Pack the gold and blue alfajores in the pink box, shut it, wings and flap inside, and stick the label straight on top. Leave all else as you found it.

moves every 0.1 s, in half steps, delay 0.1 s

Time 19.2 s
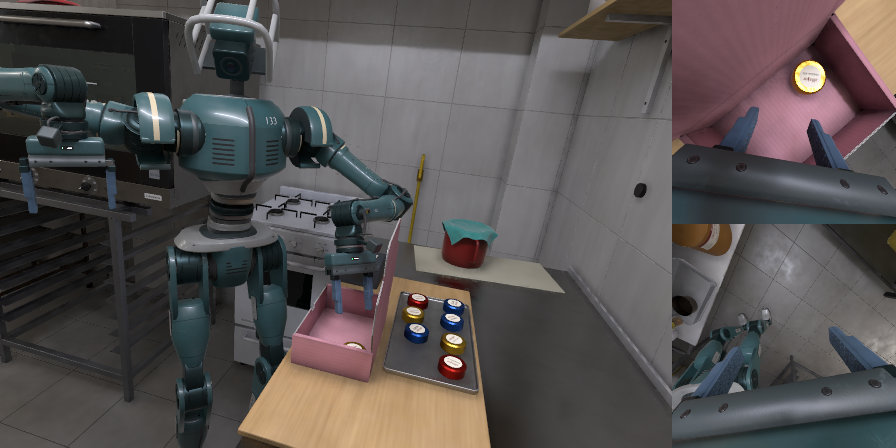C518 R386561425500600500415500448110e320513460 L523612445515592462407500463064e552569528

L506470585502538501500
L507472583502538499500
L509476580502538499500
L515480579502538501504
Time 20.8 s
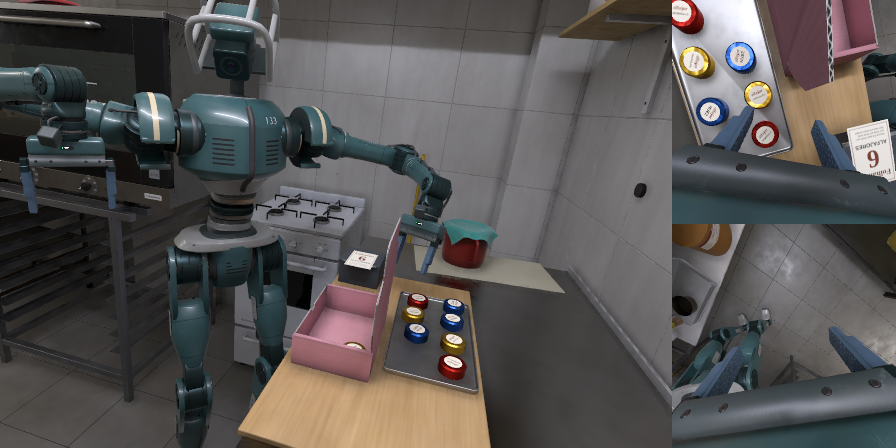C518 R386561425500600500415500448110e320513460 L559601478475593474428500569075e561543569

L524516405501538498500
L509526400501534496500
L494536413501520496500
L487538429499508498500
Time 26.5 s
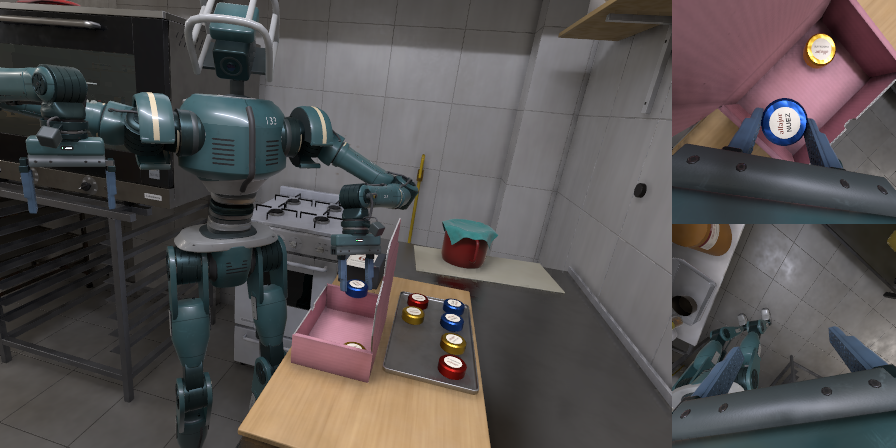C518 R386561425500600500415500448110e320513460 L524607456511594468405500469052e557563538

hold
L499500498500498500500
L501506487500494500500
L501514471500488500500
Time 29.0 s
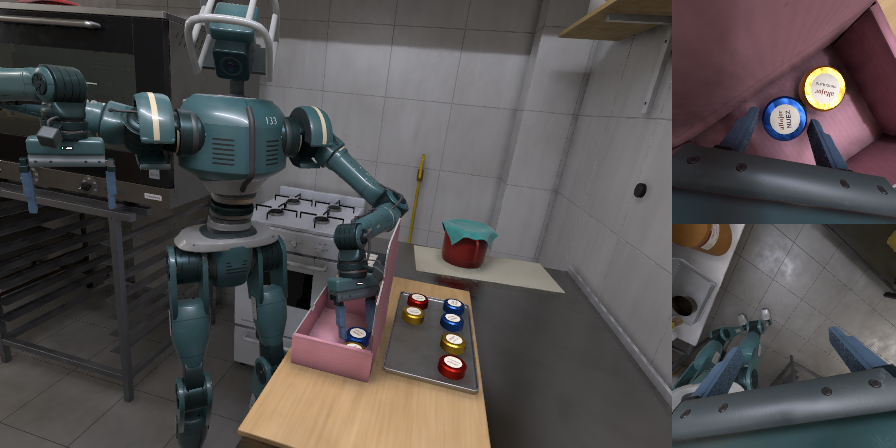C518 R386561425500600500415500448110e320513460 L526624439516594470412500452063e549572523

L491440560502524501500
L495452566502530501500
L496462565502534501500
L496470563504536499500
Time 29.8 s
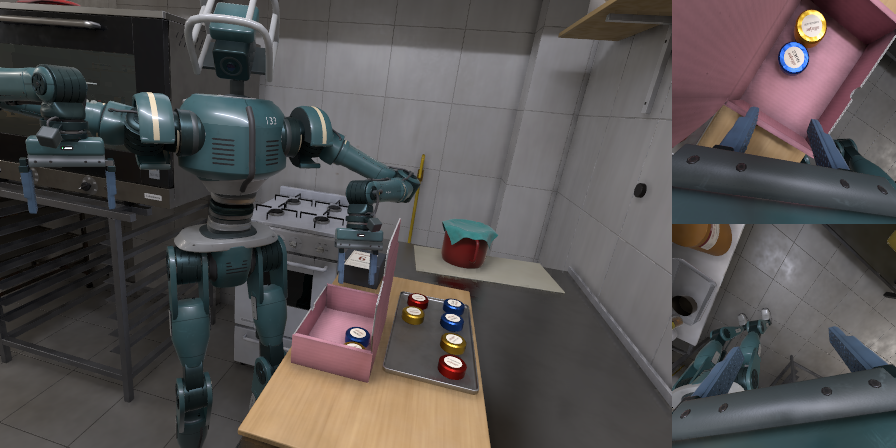C518 R386561425500600500415500448110e320513460 L524605464502595468400500494063e560559547

L513482557504534499500
L517484556504534499505
L523484554502536499500
L528486551502536499503
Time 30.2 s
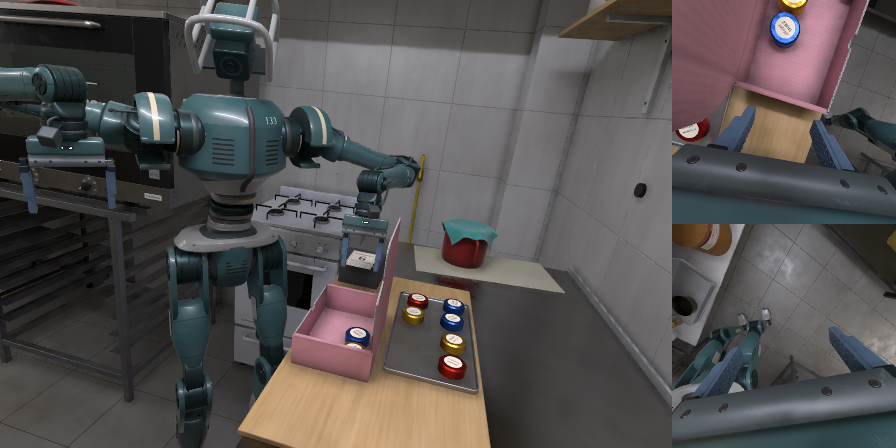C518 R386561425500600500415500448110e320513460 L527601477494596471402500520071e562550561

L535488547502536499500
L544490540502536499500
L552490532504536499500
L558492518503536497500
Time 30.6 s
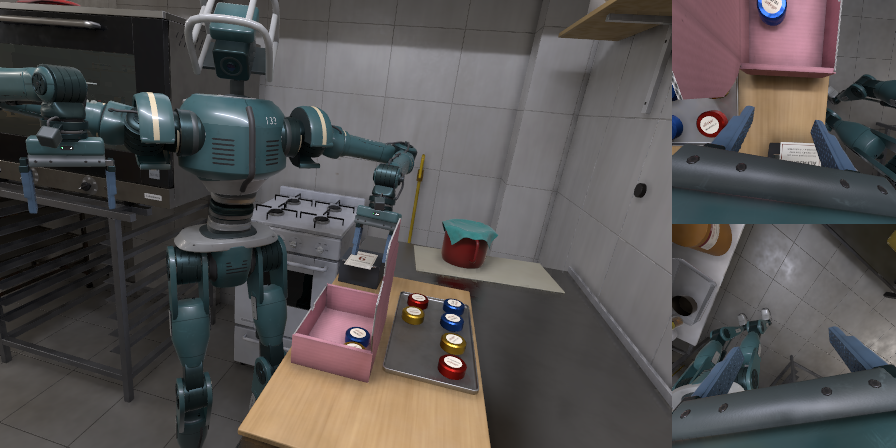C518 R386561425500600500415500448110e320513460 L534598487487596475411500546074e560540574

L562496500501536498500
L562500484501536498500
L559506466501536498500
L554514453501536498500
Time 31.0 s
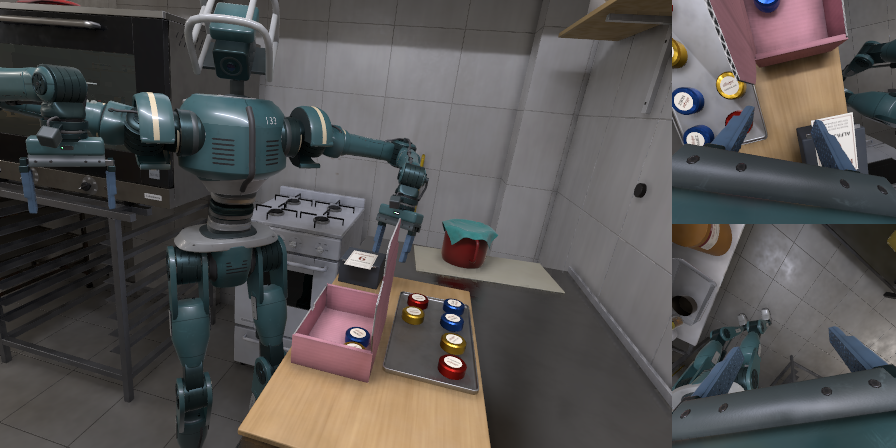C518 R386561425500600500415500448110e320513460 L547597488482596481427500568074e560540574

L549524442501534498500e513534424
L543532435501532496500
L533540437501520496500
L524546448
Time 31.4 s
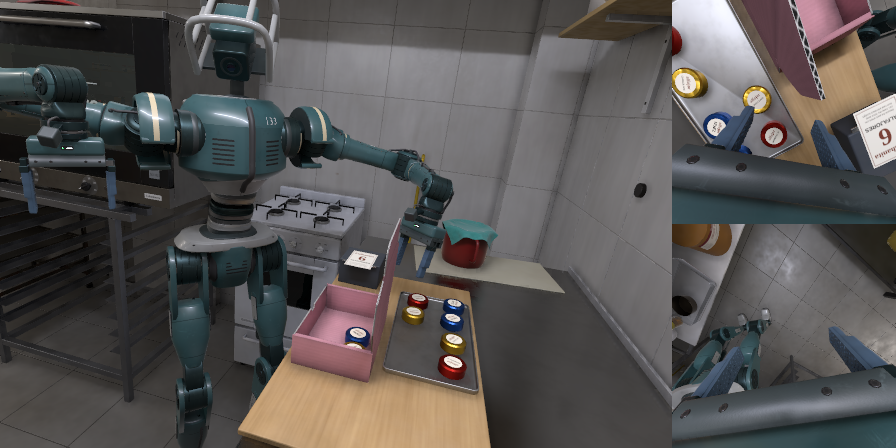C518 R386561425500600500415500448110e320513460 L558602476479597487447500584074e563547558

L517542462
L510536475
L505528486
L503520495
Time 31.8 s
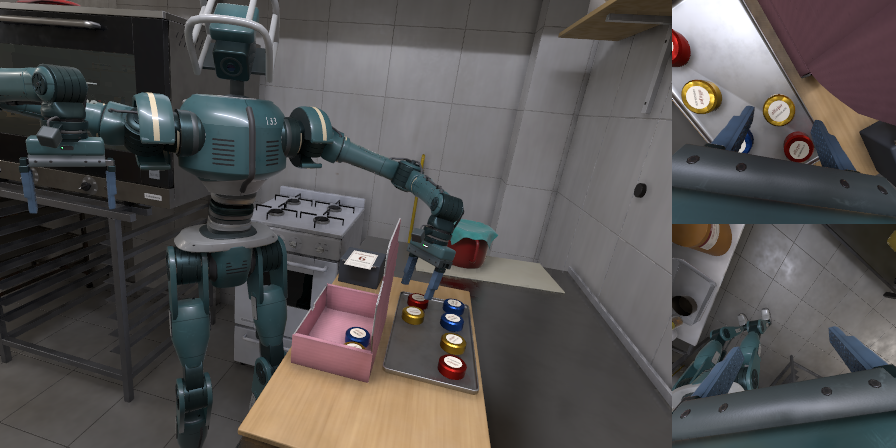C518 R386561425500600500415500448110e320513460 L562611467479597488449499586074e562553548

L501512498
hold
hold
hold
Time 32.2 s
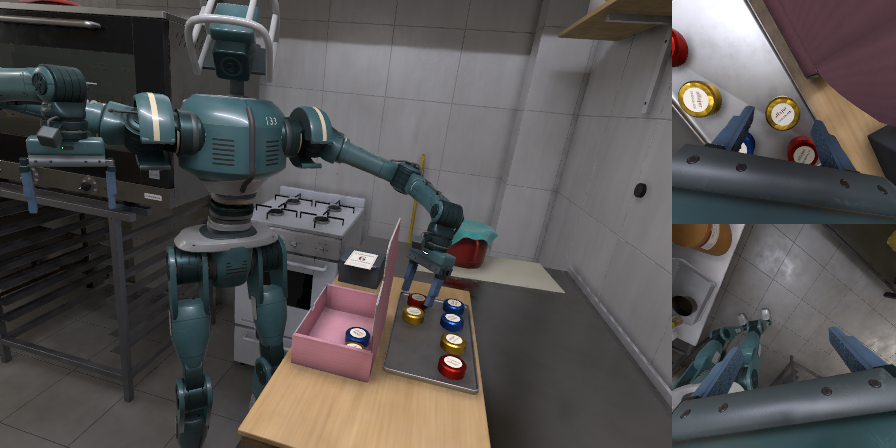C518 R386561425500600500415500448110e320513460 L562614466479597488449500586074e562554547

L501514502500500500497
L501530502500500500496
L500544500
L502548499498500501497
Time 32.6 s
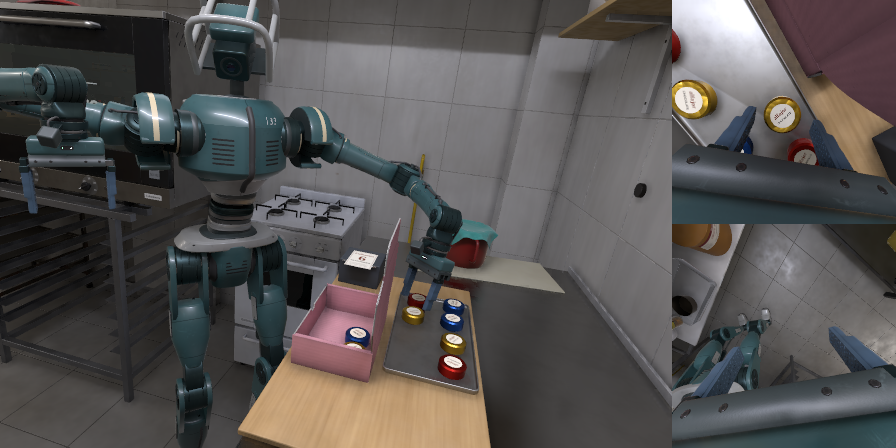C518 R386561425500600500415500448110e320513460 L562618467479597488449500586070e561555547

L500544500
L500534500500500500497
L500520500
hold
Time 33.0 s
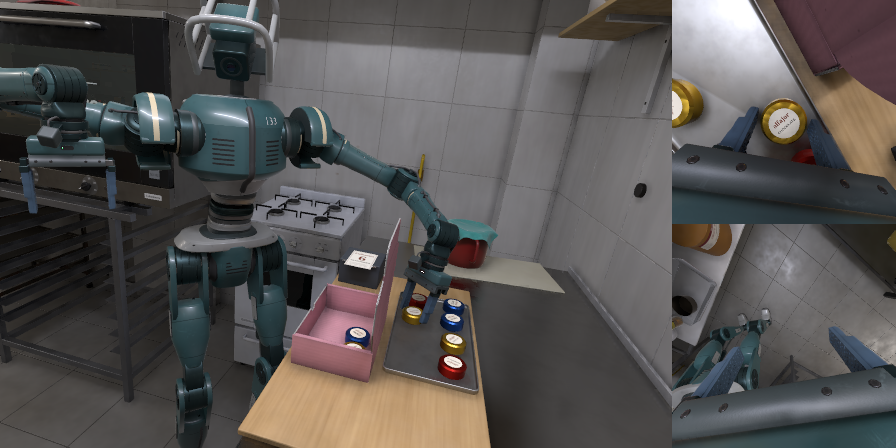C518 R386561425500600500415500448110e320513460 L562627467479597488449500586064e560559546

hold
L500500500500500500497
L500500500500500500496
L500500500500500500497
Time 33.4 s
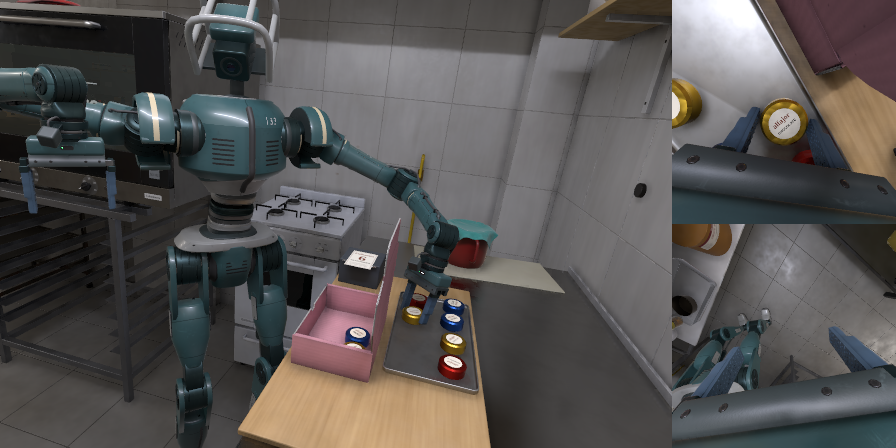C518 R386561425500600500415500448110e320513460 L562627467479597488449500586060e560559546

hold
L500500500500500500497
hold
L500500500500500500497
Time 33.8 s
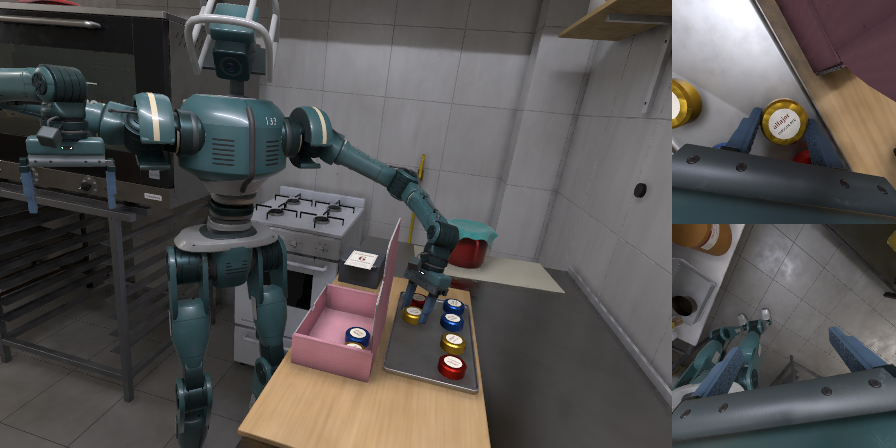C518 R386561425500600500415500448110e320513460 L562627467479597488449500586055e560559546

hold
L500498500
L501486504
L499468513500498500500
L498450532500494500500
L492440550500488500500
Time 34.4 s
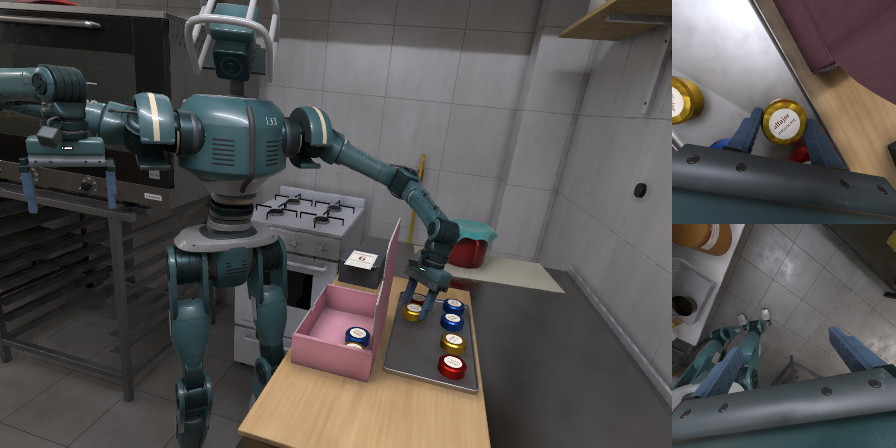C518 R386561425500600500415500448110e320513460 L562624468479597488449500586054e561558548

L487442559500478500500
L480450559500470500500
L471460553501466502500
L462466545501464502500
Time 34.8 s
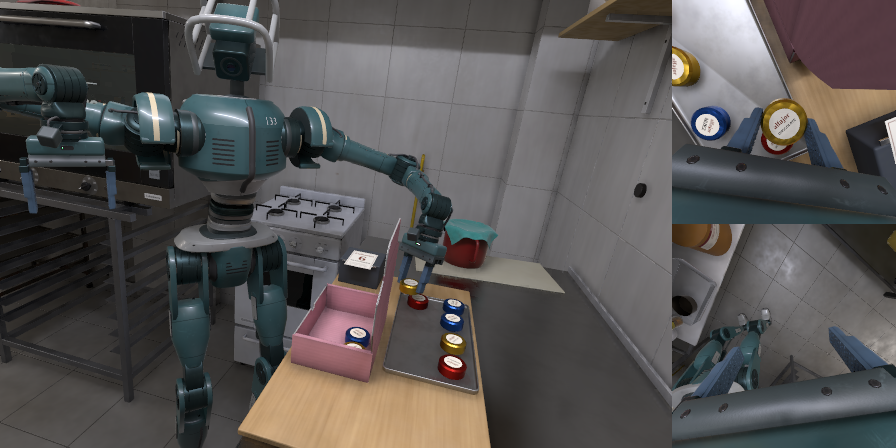C518 R386561425500600500415500448110e320513460 L560612480482597484436501577054e562549563

L456474536501464502500
L449478526501466502500
L446482514501466502500
L443484505501466502500
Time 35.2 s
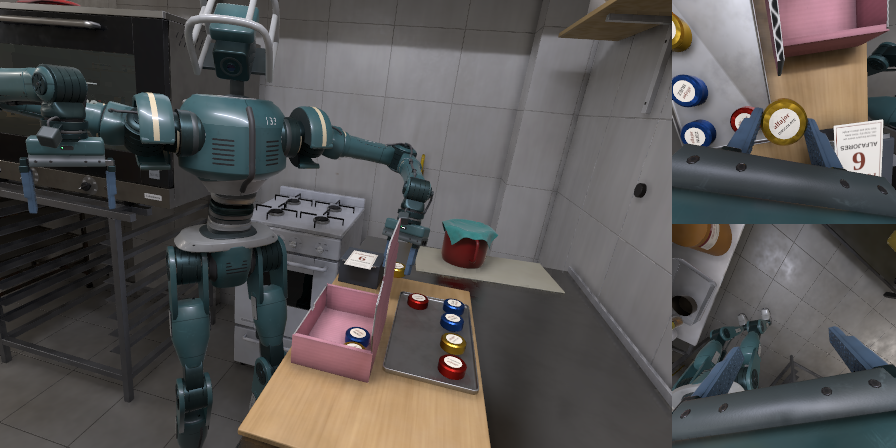C518 R386561425500600500415500448110e320513460 L550605488486597480418500557054e560542574

L445486494501464502500
L445488486501464502500
L446490477500466500500e507522465
L451492472500466500500e509526454
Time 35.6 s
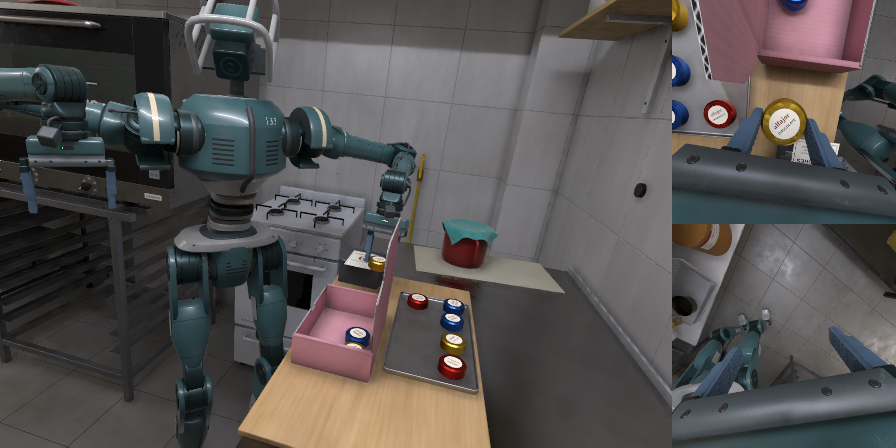C518 R386561425500600500415500448110e320513460 L538602487492597477406500533054e560542573

L454492467501464502500
L459492461501464502500
L463494454501466502500
L470498448501464502500
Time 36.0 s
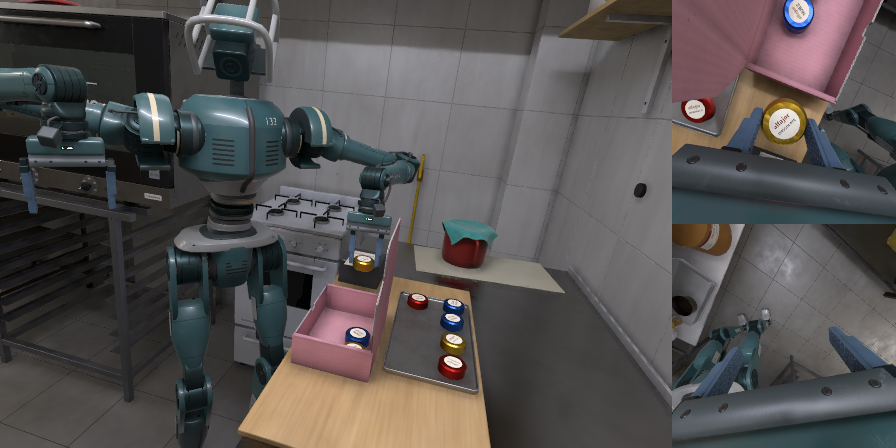C518 R386561425500600500415500448110e320514460 L528600480498597475400500508054e562549561

L479502444502464499500
L488508439500466500500
L498518438500466500500
L507526442500466500500
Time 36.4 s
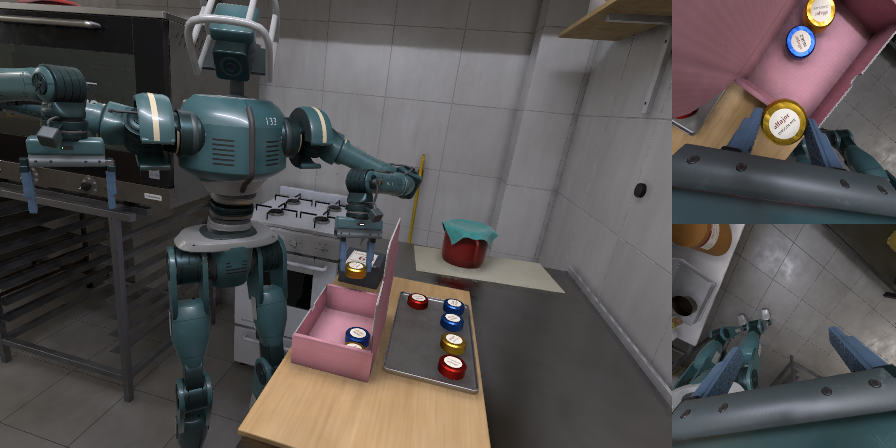C518 R386561425500600500415500448110e320514460 L523601467504597476402500481054e560558544

L511528456500472500500
L511524472500482500500
L507514488498490501500
hold
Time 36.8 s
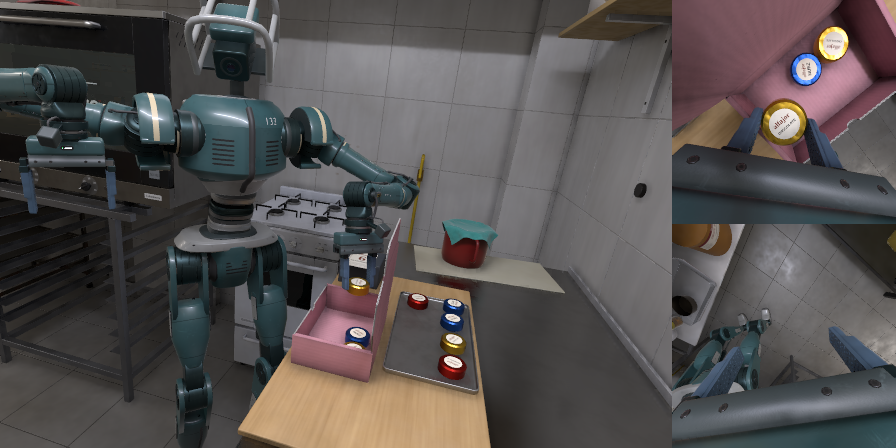C518 R386561425500600500415500448110e320514460 L525607457509597478408500461054e557563535

L500500500
L500500500
L502502499
L505510495500494500500
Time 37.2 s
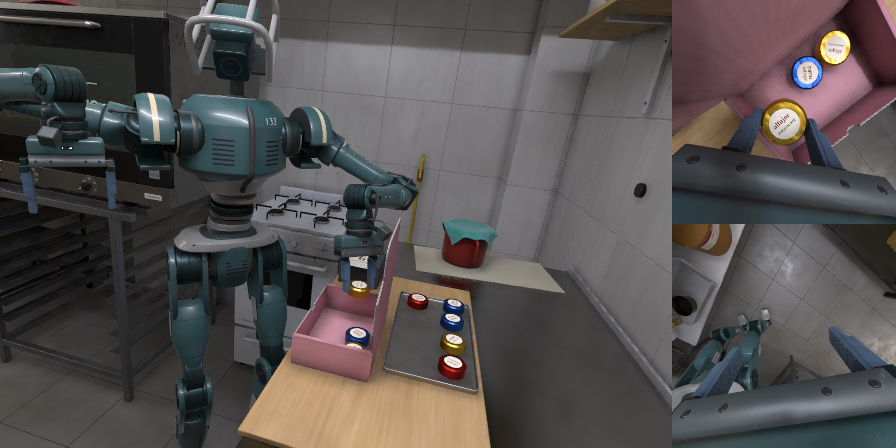C518 R386561425500600500415500448110e320514460 L526607457509597477408499460054e557563535

L507524488500490500500
L509542485500488500500
L510556485500490500500
L510556489
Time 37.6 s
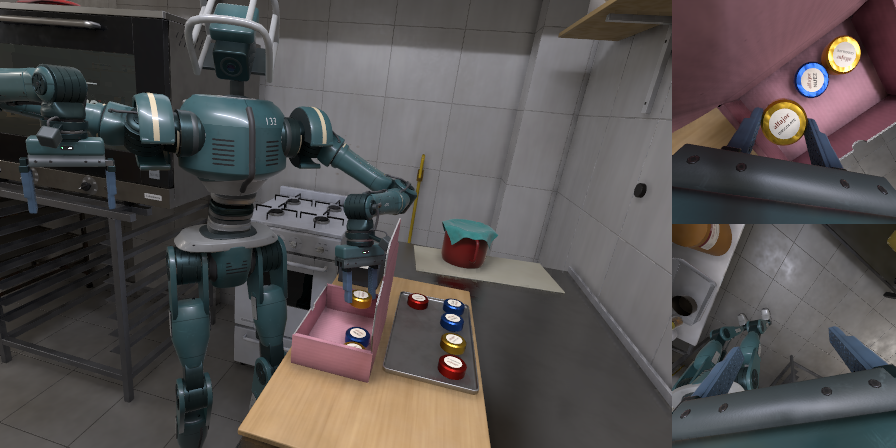C518 R386561425500600500415500448110e320514460 L527614455511597478412499453054e556566534

L507548494500498500500
L503536497
L502526499e498502499
L502518499
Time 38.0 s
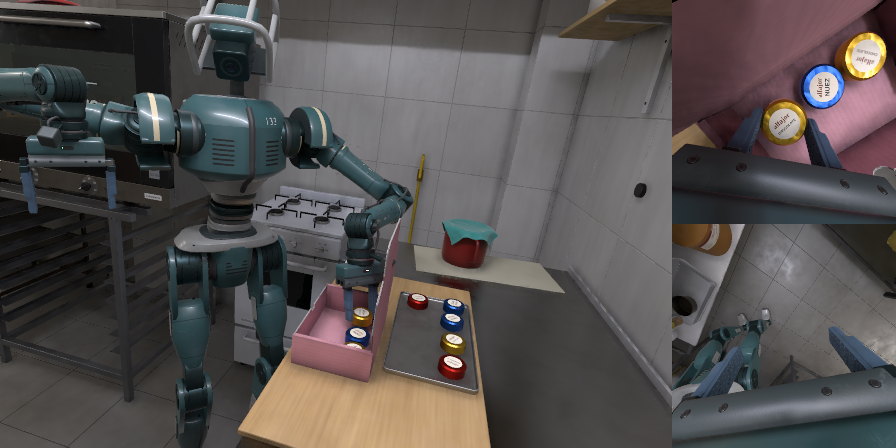C518 R386561425500600500415500448110e320514460 L528624453511597479412499452054e554569534

L501510498
L500510500
L500508500
hold
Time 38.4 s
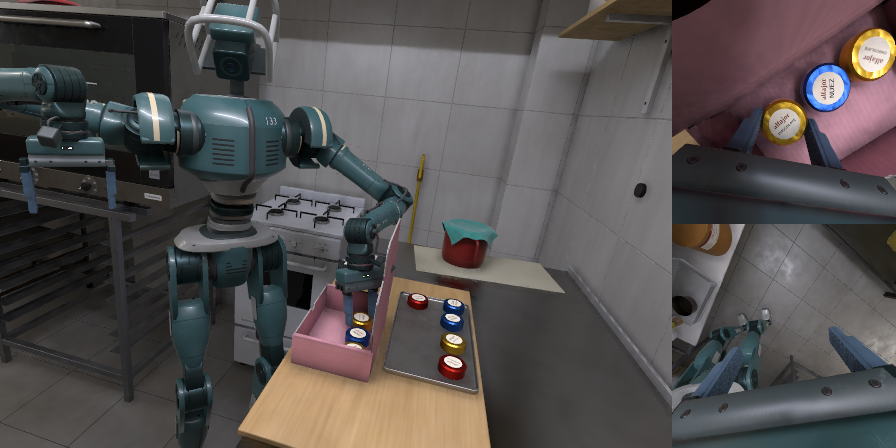C518 R386561425500600500415500448110e320513460 L529627453511597478412500452054e553570534

hold
L500500500
hold
L500500500500500500509
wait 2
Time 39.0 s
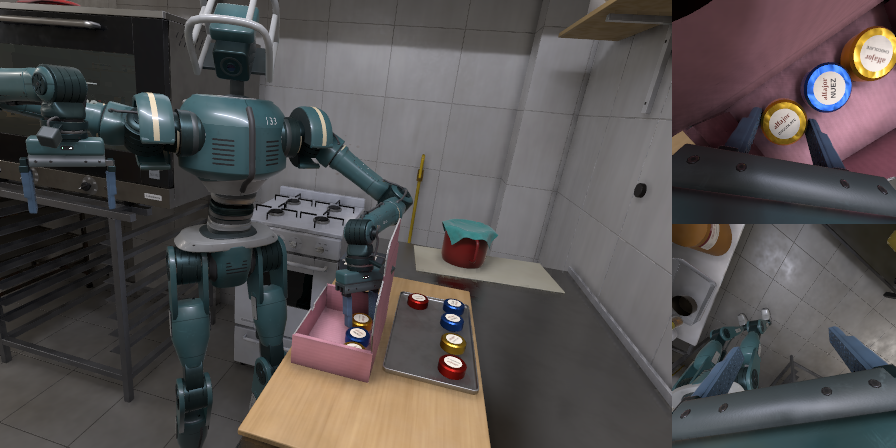C518 R386561425500600500415500448110e320513460 L529627453511597478412499452062e553570534

hold
L500498500
L498484501
L496464501
L488436503
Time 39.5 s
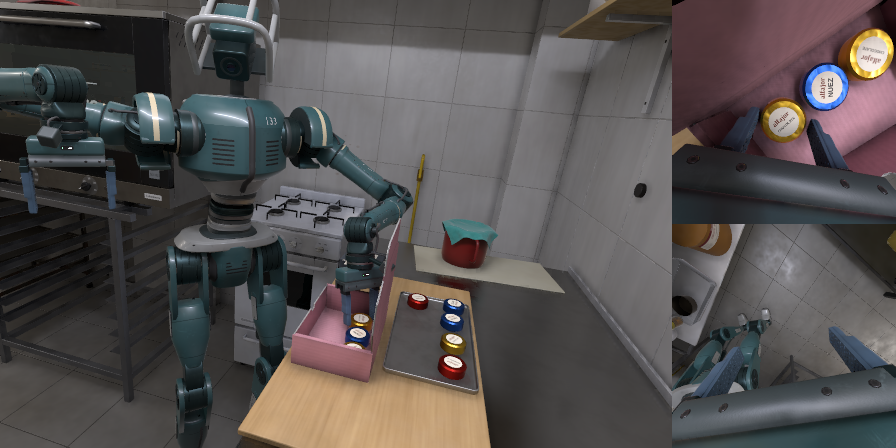C518 R386561425500600500415500448110e320513460 L528625453511597478412499452063e553570534

L479414506
L476400512
L479400522
L488400532
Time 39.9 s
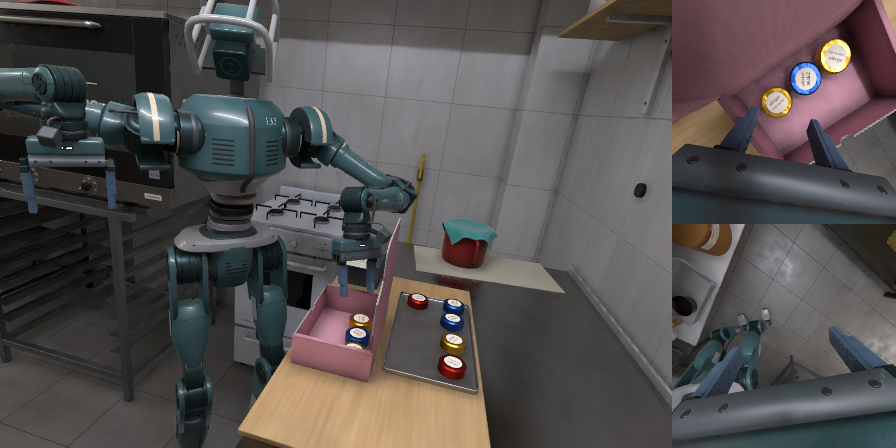C518 R386561425500600500415500448110e320513460 L524605455511597478412499452063e556565532

L501404541e521454511
L519408549500498500500e524450529
L537416552500498500503
L554428554
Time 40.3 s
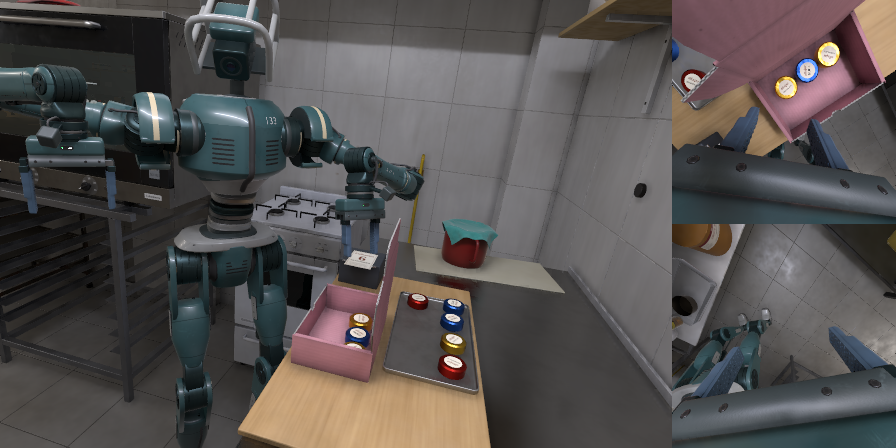C518 R386561425500600500415500448110e320513460 L526585465512597478413499451064e560556534

L567436551500500500504
L581450541
L593464529500498500503
L600484509
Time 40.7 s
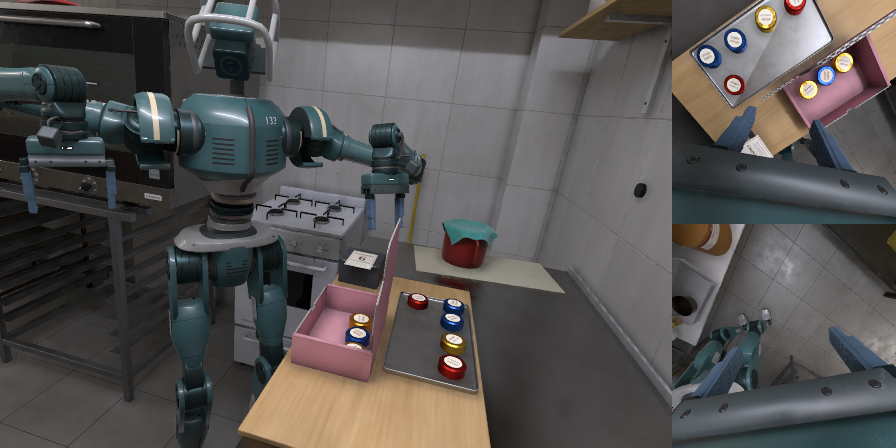C518 R386561425500600500415500448110e320513460 L542572475512597478413499451073e564547549

L602504487499498498500
L594526465
L582542449
L566556437
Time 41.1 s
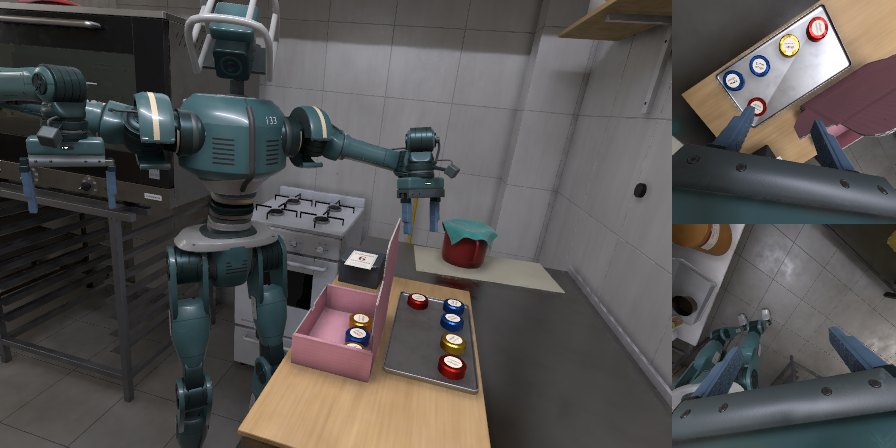C518 R386561425500600500415500448110e320513460 L563574471512597478413499450073e564545555

L554564430499498498500
L543570429
L535576429
L529580430
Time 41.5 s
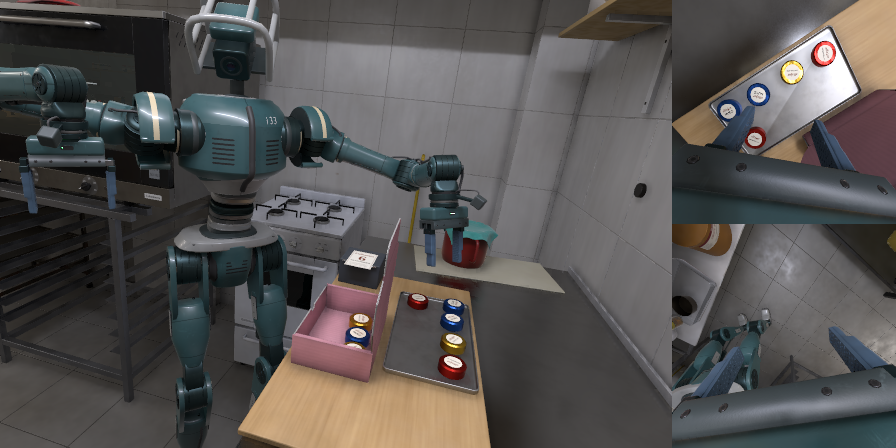C518 R386561425500600500415500448110e320513460 L574588456512597478414499449073e563551543

L526580433498498499500
L520574443e484520448
L513564455
L508550467
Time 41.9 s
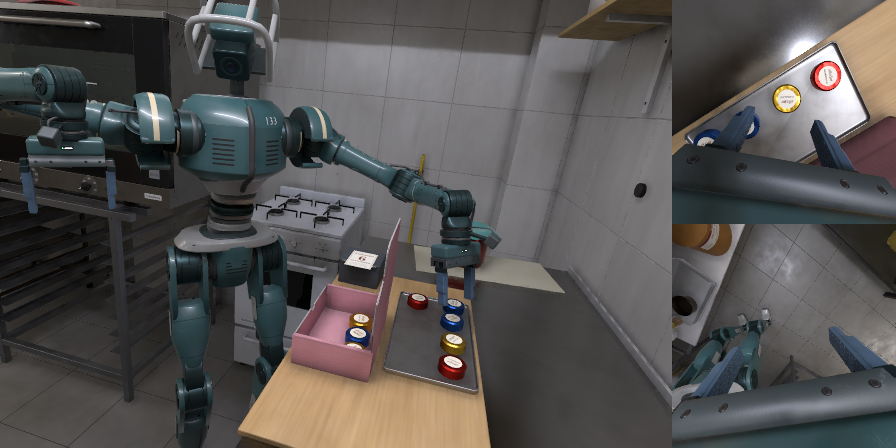C518 R386561425500600500415500448110e320513460 L580605444512597478414499449073e559556531

L505540478499500498500
L503528487
L500520494
L501512498
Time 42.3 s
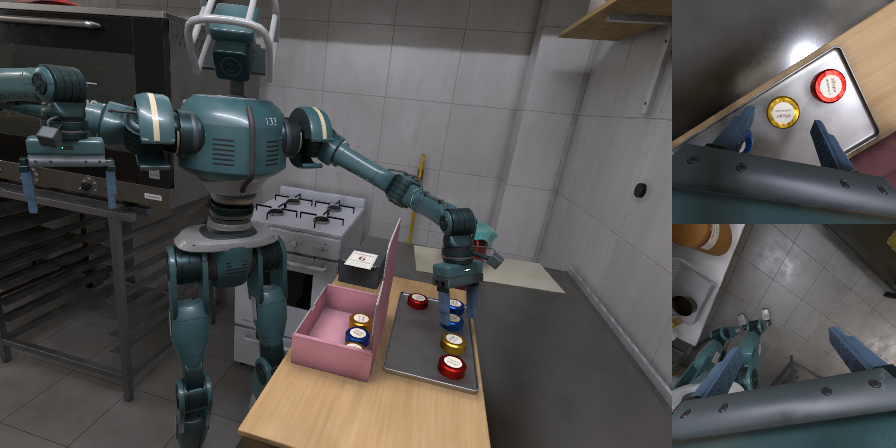C518 R386561425500600500415500448110e320514460 L581612440513597478414500449073e556559525

L499504498
hold
hold
L500516500
L500532500500500500497
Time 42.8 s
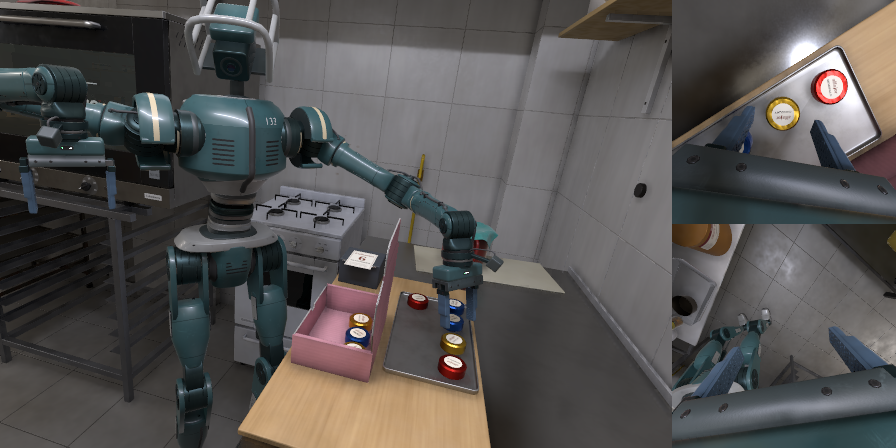C518 R386561425500600500415500448110e320514460 L581613439513597478414500449073e556560525

L498546501
L499548498500500500497
L500546500
L500536500500500500497
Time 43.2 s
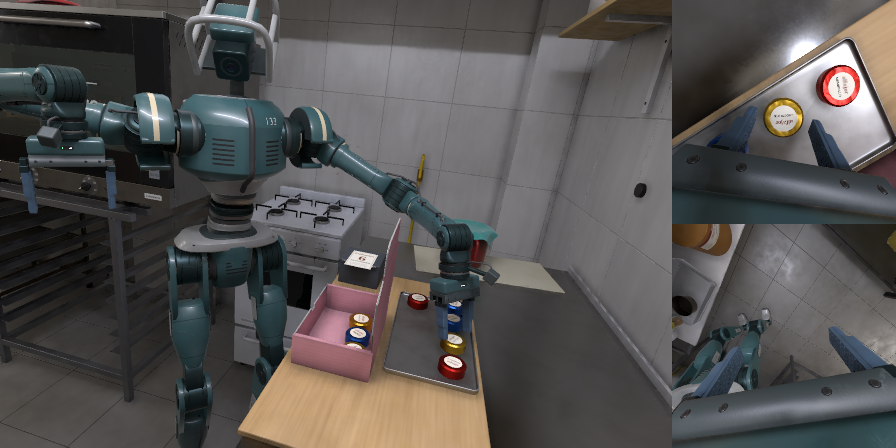C518 R386561425500600500415500448110e320514460 L581622439513597478414500449067e554563524

L498522501
hold
hold
L500498500500500500497
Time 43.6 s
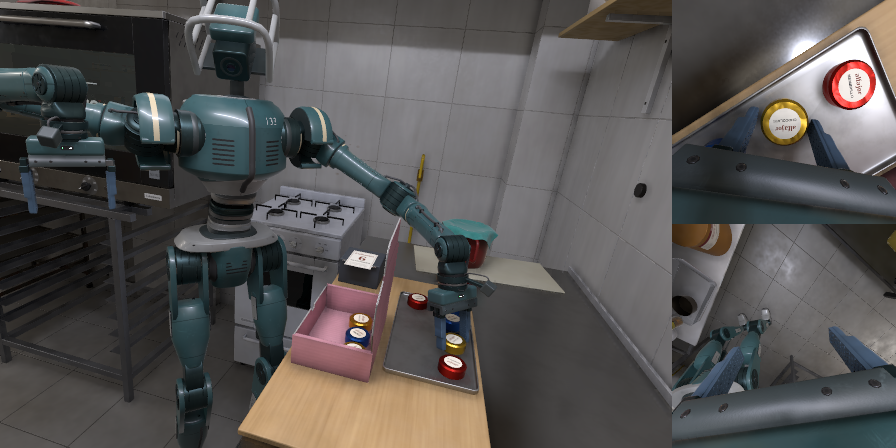C518 R386561425500600500415500448110e320514460 L580627439513597478414500449064e553565523

L502498499500500500496
L502498499500500500497
L500500500
L500500500500500500497
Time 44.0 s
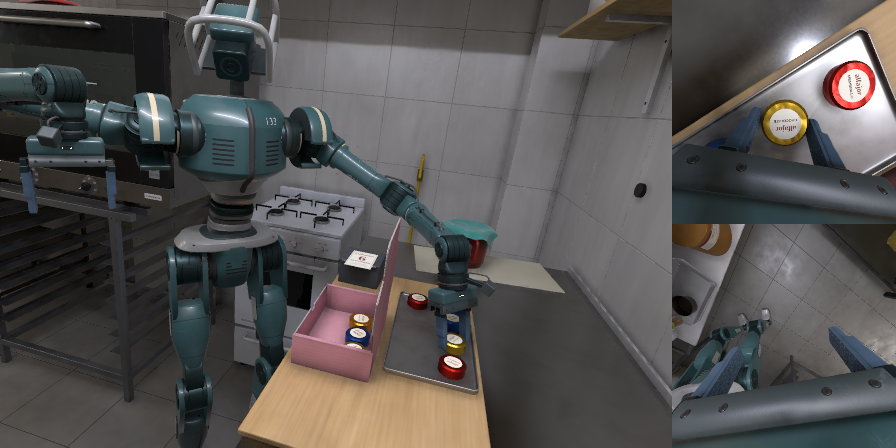C518 R386561425500600500415500448110e320514460 L581627439513597478414500449058e553565523

hold
L500500500500500500497
hold
L500498500
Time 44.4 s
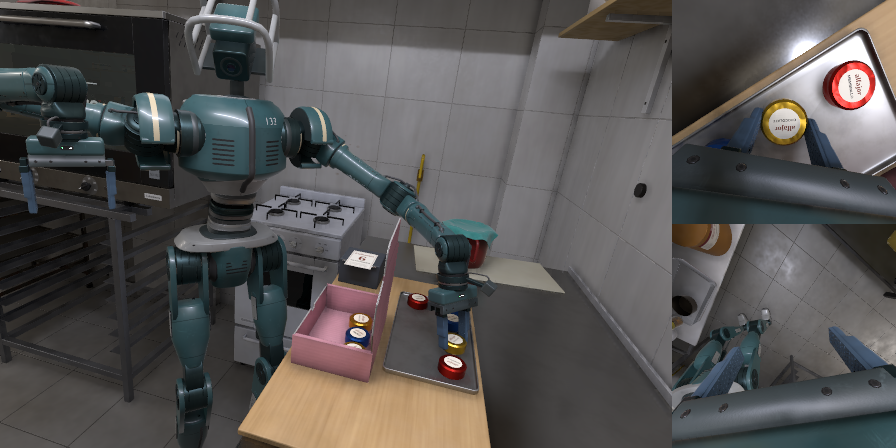C518 R386561425500600500415500448110e320514460 L581627439513597478414500449054e553565523

L500486508500500500497
L501470520
L504452547
L502442570500498500500
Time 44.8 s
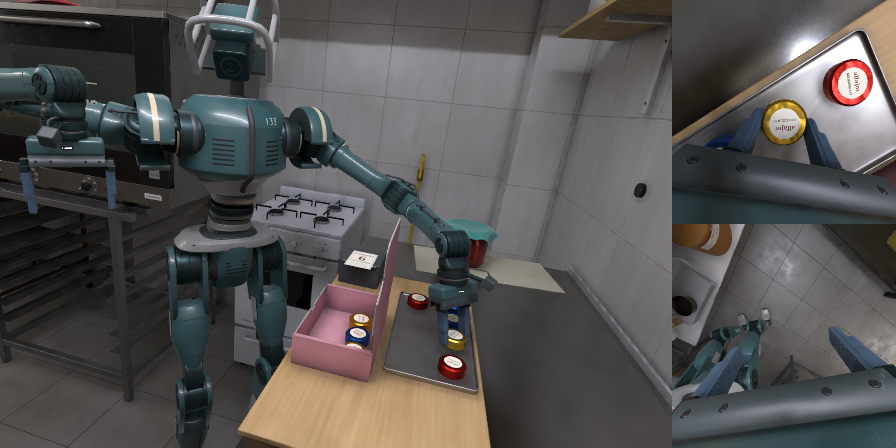C518 R386561425500600500415500448110e320514460 L581624441513597478414500449052e554564526

L498438587500494500500e529468594
L490442594500492500500e524462599
L481446594500492500500
L471452594501492502500
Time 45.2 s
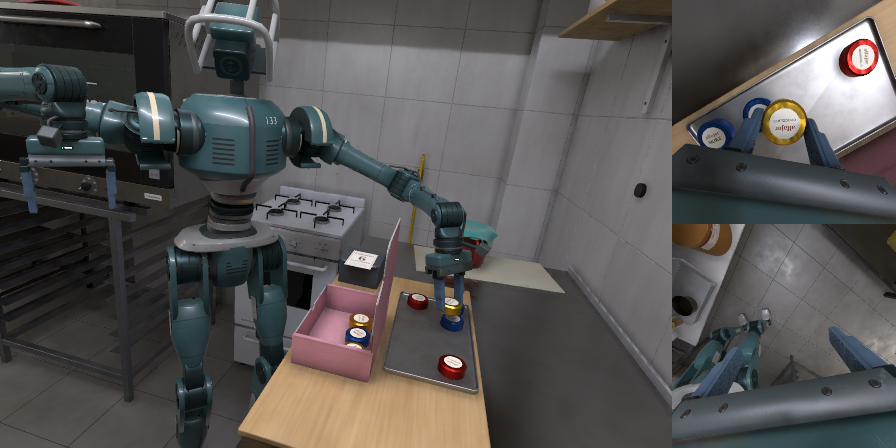C518 R386561425500600500415500448110e320513460 L580611459515596478416500446052e560558545

L458456592501490502500
L447460589501490502500
L434466579501490502500
L423472568501490502500
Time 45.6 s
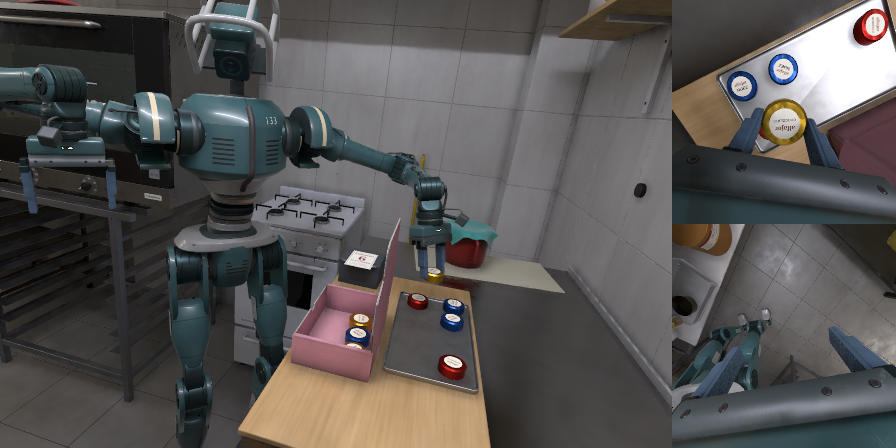C518 R386561425500600500415500448110e320513460 L572601478516596479420500440052e561548565

L409478549502490501500
L399484531502490501500
L395494501501490502500
L398502473501490502500
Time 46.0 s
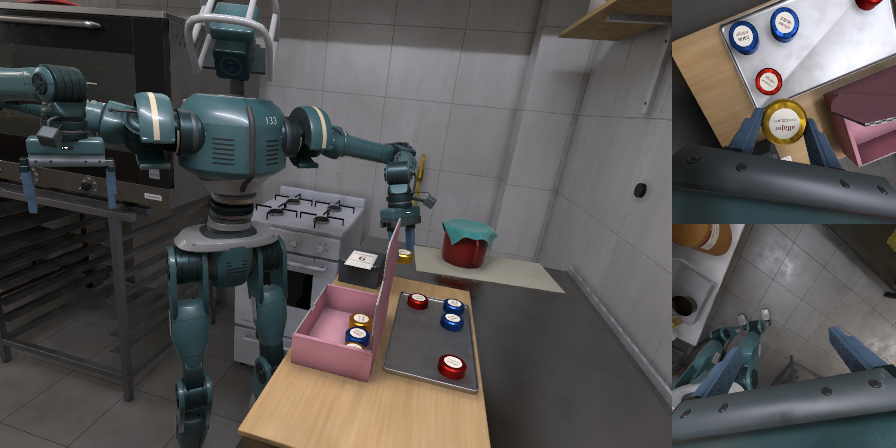C518 R386561425500600500415500448110e320513460 L553596489517596480425500434052e560542574

L408510450500490500500e503576396
L418518433500490500500e495574379
L430524421501490502500
L438528415501490502500
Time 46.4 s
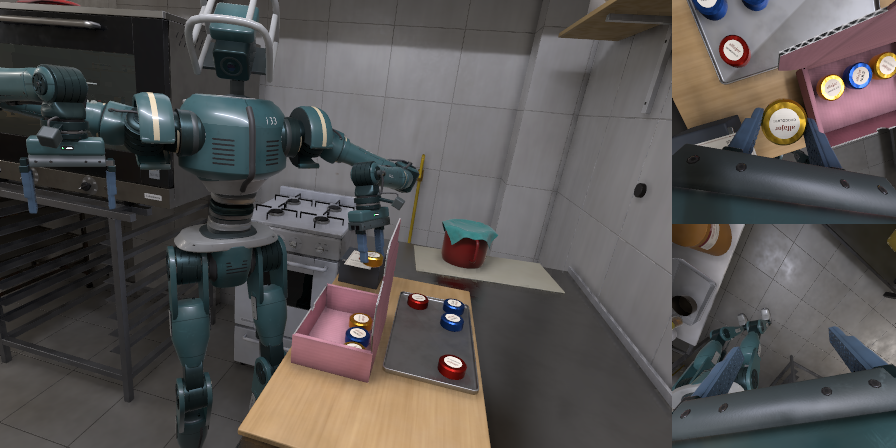C518 R386561425500600500415500448110e320513460 L533598480519596481430500429052e560557554

L446532413500490500500
L455532417500492500500
L469526436500494500500
L481518460
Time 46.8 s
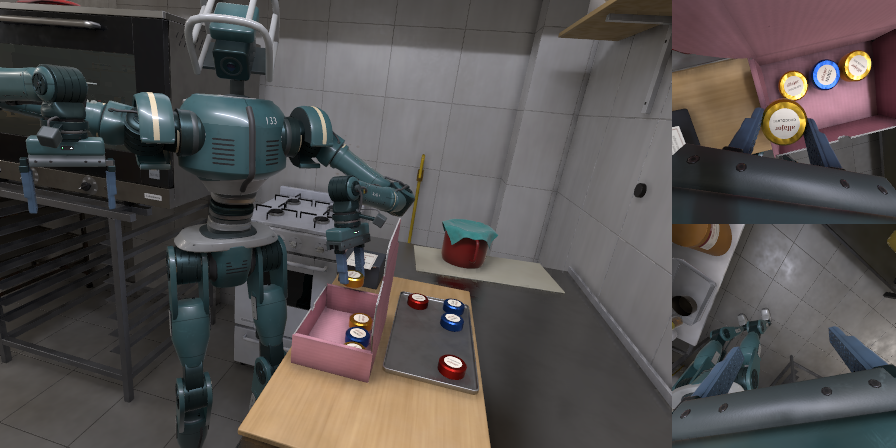C518 R386561425500600500415500448110e320513460 L521605461520597483436500423052e553568530

L491510482
hold
hold
hold
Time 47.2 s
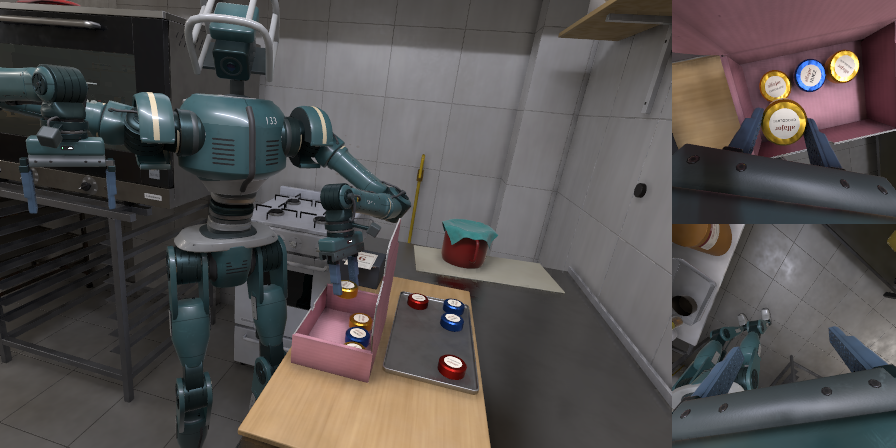C518 R386561425500600500415500448110e320513460 L518607456520597484437500423052e550570524

L494506485500498500500
L488514470
L481522451500496500500
L475530438498496501500
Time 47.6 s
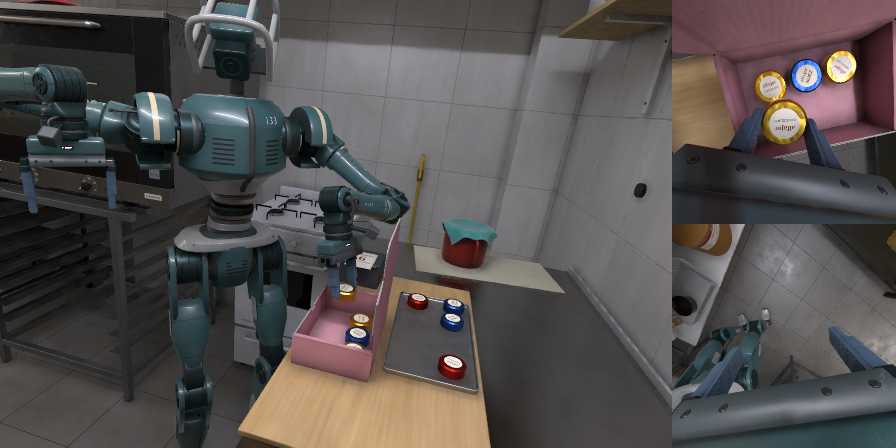C518 R386561425500600500415500448110e320513460 L517609453520597484437500422052e549571522

L474536434498496501500
L477540436500496500500e464506450
L480540441
L482538447
